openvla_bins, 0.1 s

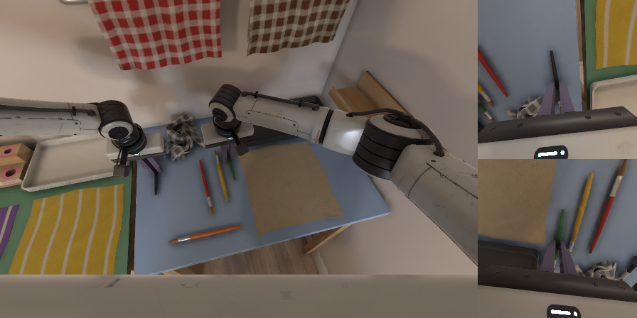R -35 -12 682, -4 41 91, -97 22 -14, 11. L -259 29 655, -4 41 91, -98 15 -11, 11. Base. Head 0 56. Camera 574, 0 -56 -83

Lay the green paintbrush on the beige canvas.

128 127 127 128 128 128 12 128 128 126 128 128 128 12 128 128 128 128 128
